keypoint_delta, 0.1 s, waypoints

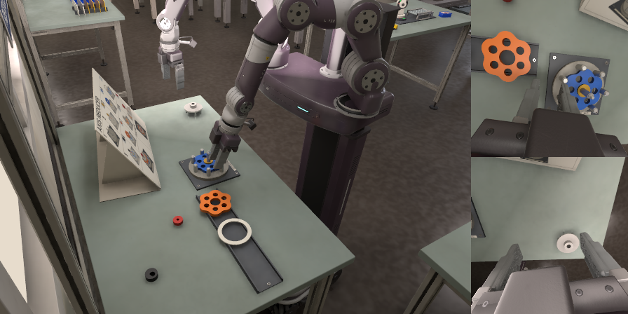R -222 600 1240, 0 100 0, -61 0 79, 94. L -45 691 870, -31 95 -2, -40 -11 91, 32. Base. Camera 804, 1 61 79, 100 -2 0

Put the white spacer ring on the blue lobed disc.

R500500500500500499500500499 L512508471499500495495500504 B500500499
